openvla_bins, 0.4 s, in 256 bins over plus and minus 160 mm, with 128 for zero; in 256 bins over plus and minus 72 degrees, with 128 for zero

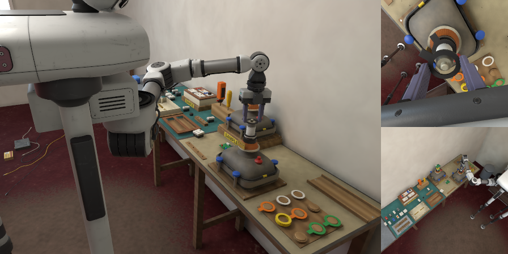R 243 -32 1064, -1 91 42, 99 -3 10, 49. Base. Camera 1470, 2 -90 -43

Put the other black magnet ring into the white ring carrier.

128 141 134 128 134 131 89 128 128 128
